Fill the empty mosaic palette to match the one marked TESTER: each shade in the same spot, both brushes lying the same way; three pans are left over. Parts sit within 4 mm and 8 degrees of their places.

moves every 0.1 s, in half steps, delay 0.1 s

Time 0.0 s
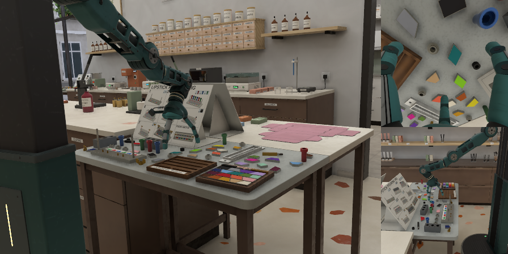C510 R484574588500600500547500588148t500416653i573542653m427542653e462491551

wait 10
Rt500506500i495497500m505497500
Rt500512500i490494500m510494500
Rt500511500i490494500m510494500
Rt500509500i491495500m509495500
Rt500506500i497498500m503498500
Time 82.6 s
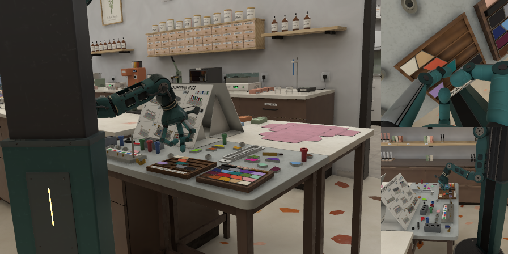C510 R491573552523595479478484404011t500503651i517510614m484509613e415529520

R491468509502498500500t500498501
R477456524504496501500
R456456543507494503500
R436466558509492503500
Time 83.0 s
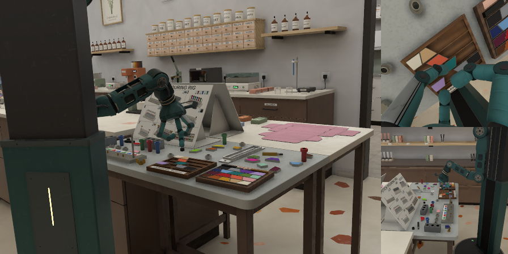C510 R488566556523596482480487403010t500500653i517510612m483510612e415529519

R423484570512490502500
R420496575513490504500
R420500575513490504500
R420502577513488504500
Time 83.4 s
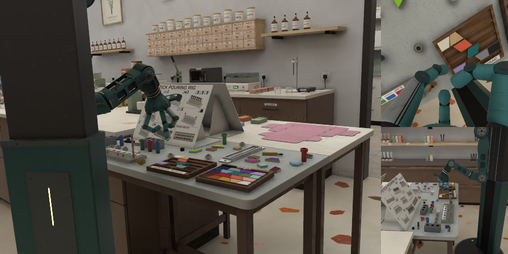C510 R473563569523597490486493401010t500500653i517510612m483510612e412529516

R420502577513488506500
R420502577515490506500
R421500579515490506500
R420506577513488506500
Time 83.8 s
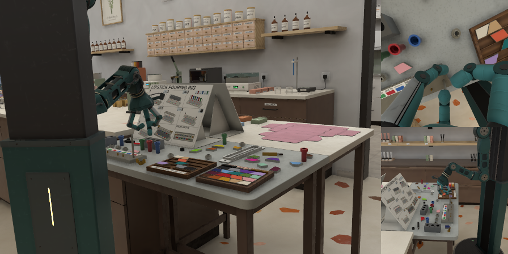C510 R454563588520598502495503400010t500500653i517510612m483510612e414529513

R419514579513488506500
R424538572513490506500
R435564564511490504500
R452576548509492505500
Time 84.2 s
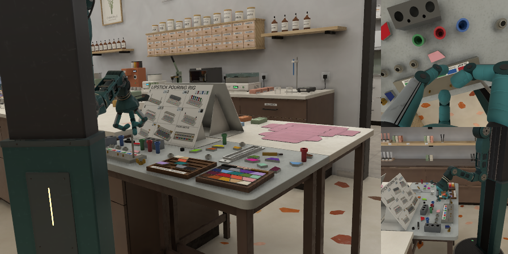C510 R437569604516598512503511401010t500500653i517510612m483510612e417529517

R472568526507496503500
R489546510
R498520502
hold
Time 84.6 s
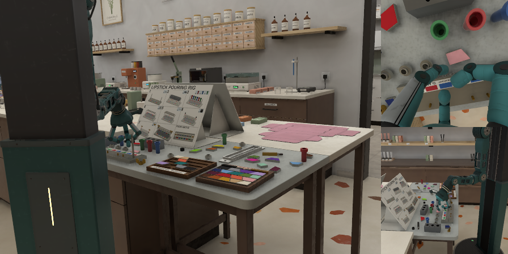C510 R431581609514598515506514401010t500500653i517510612m483510612e417529517

hold
R500512502
R500522502
R500522502
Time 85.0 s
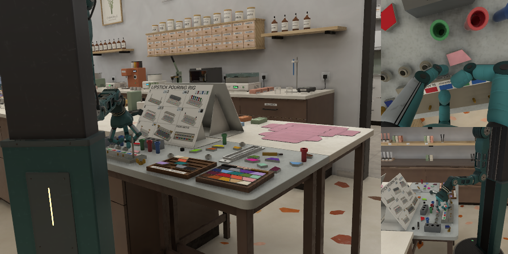C510 R431583609514598515506514401010t500500653i517510612m483510612e417529518

R502516500
R509508495
R517502489
R521500489
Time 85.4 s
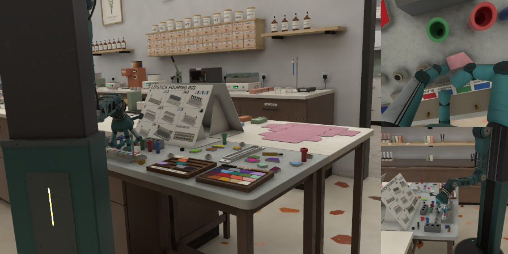C510 R433586609514598515506515401010t500500653i517510612m483510612e417529517

R522500487
R520500487
R521500489
R521500489
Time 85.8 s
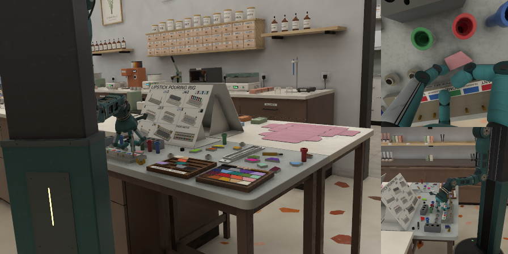C510 R437586606514598515506515401010t500500653i517510612m483510612e416529515

R521500489
R521500489
R521500489
R520500487
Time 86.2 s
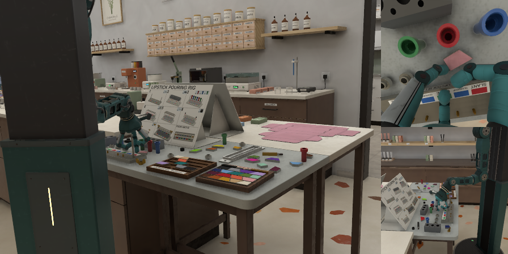C510 R442586604514598515506515401010t500500653i517510612m483510612e415529514

R521498489
R511488494
R500480500
R496486501
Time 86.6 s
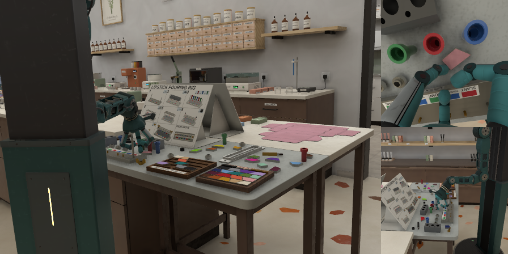C510 R445584602514598516506515401010t500500653i517510612m483510612e415529514

hold
hold
hold
R501486504493494497500
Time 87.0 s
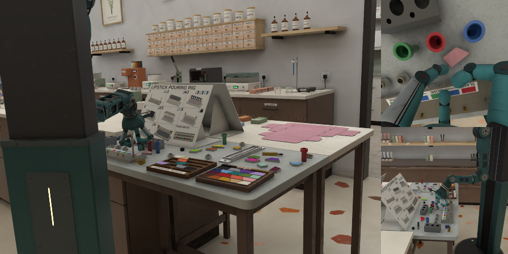C510 R445583602514598515506515401010t500500653i517510612m483510612e415529514

R501474508484488490500
R500478516468474476500
R502490524454460462500
R500498528451454453500
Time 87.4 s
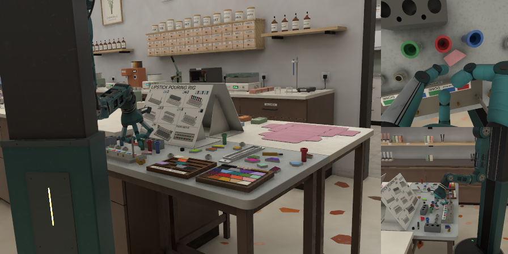C510 R445579604530596498525490404010t500500653i517510612m483510612e418529525

R500504524456454452500
R498512516470466464500
R499520508485482478500
R500524502495492491500
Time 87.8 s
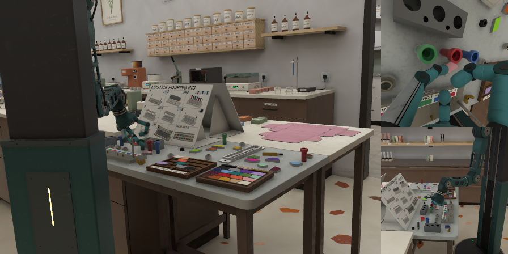C510 R446580608555582488540461417010t500500653i517510612m483510612e418528534

R502524500
R502522500
R500518500
hold
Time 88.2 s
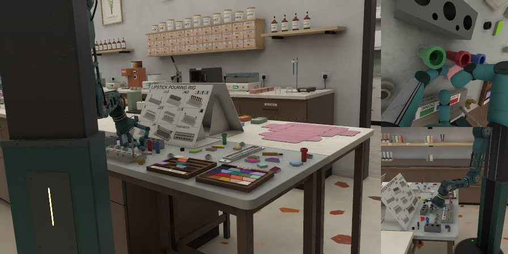C510 R446586608557581488541459419010t500500653i517510612m483510612e418528535

R500502498
R504500489500500500500
R510500482
R513500478
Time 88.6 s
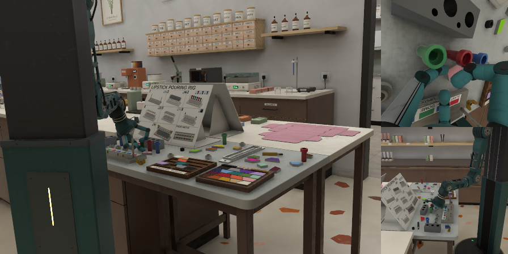C510 R447586606557581488541458419010t500500653i517510612m483510612e418528533

R513500478
R513500478
R511500478
R511500478
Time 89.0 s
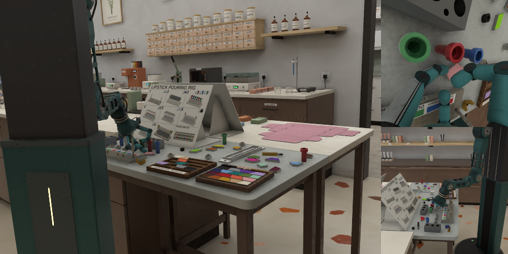C510 R450586602557581488541459419010t500500653i517510612m483510612e418529529

R513500478
R513500478
R513500478
R513500478
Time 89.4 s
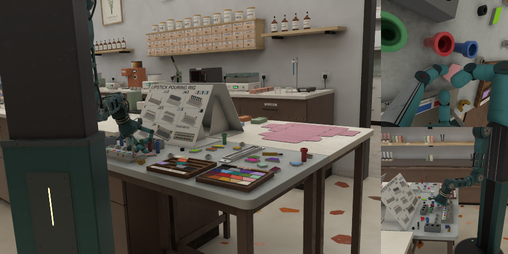C510 R452586597557581488541459419010t500500653i517510612m483510612e418529525

R511498478
R506488489
R500480500
R499484504
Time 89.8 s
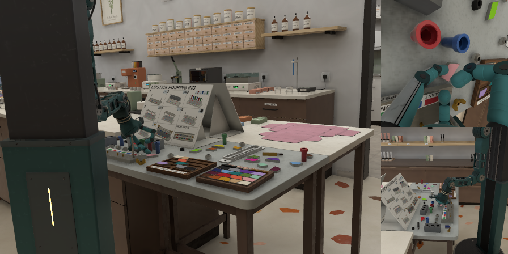C510 R454584594557581488541459419010t500500653i517510612m483510612e418529521

hold
hold
hold
R496480501
R488456504498496500500
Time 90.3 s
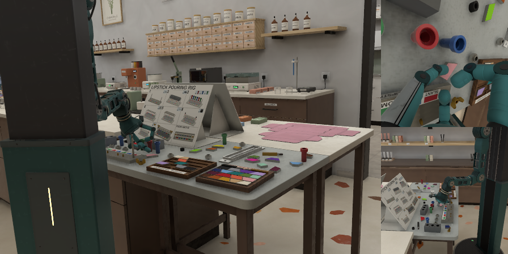C510 R454583594557581488541458419010t500500653i517510612m483510612e418529522

R465428511498482500500
R438408521496466501500
R409400530494452501500
R390402537492442501500
